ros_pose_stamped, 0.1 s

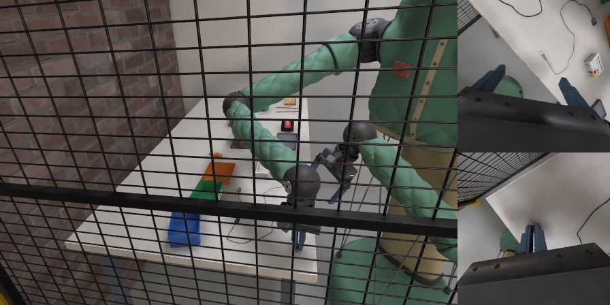R 644 87 13, 0 0 -100, 62 -79 0, 5. L 464 -28 74, 30 -31 -90, -5 -95 31, 110. Camera 1039 544 621, -37 -81 -47, -89 44 -7
right_pose: {position: {x: 0.6435, y: 0.0874, z: 0.0125}, orientation: {x: 0.945, y: 0.327, z: -0.002, w: 0.001}}
right_gripper: {position: 0.0050}
left_pose: {position: {x: 0.4644, y: -0.0282, z: 0.0738}, orientation: {x: 0.975, y: -0.001, z: 0.156, w: 0.159}}
left_gripper: {position: 0.1100}

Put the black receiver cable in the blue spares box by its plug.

right_pose: {position: {x: 0.6433, y: 0.0870, z: 0.0211}, orientation: {x: 0.945, y: 0.327, z: -0.002, w: 0.002}}
right_gripper: {position: 0.0001}
left_pose: {position: {x: 0.4646, y: -0.0281, z: 0.0736}, orientation: {x: 0.975, y: -0.001, z: 0.156, w: 0.158}}
